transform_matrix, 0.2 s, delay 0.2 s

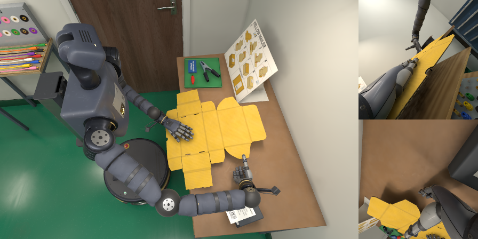R 656 -274 936, 10 99 -14, 13 -15 -98, 96, tips 15 -12 123, 21 106 124, 4 106 125, -13 107 122, -28 104 102. L 388 -40 788, 55 -37 -75, -50 58 -65, 30, tips 55 -104 74, 27 -146 94, 4 -153 102, -17 -145 97, -40 -122 87. Base. Camera 360 -575 1901, 2 51 -86, 99 -10 -4
right matrix: 0.987 0.128 0.096 0.656 -0.076 -0.152 0.985 -0.274 0.140 -0.980 -0.140 0.936; gripper: 0.096; thumb: 0.015 -0.012 0.123; index: 0.021 0.106 0.124; middle: 0.004 0.106 0.125; ring: -0.013 0.107 0.122; little: -0.028 0.104 0.102
left matrix: -0.671 -0.495 0.552 0.388 -0.729 0.576 -0.370 -0.040 -0.135 -0.651 -0.747 0.788; gripper: 0.030; thumb: 0.055 -0.104 0.074; index: 0.027 -0.146 0.094; middle: 0.004 -0.153 0.102; ring: -0.017 -0.145 0.097; little: -0.040 -0.122 0.087
base: 0.000 0.000 0.000

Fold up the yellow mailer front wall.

right matrix: 0.987 0.127 0.096 0.658 -0.076 -0.152 0.985 -0.216 0.140 -0.980 -0.141 0.935; middle: 0.004 0.107 0.125
left matrix: -0.661 -0.450 0.600 0.393 -0.727 0.581 -0.366 -0.040 -0.184 -0.679 -0.711 0.784; gripper: 0.031; thumb: 0.055 -0.103 0.075; little: -0.040 -0.124 0.083
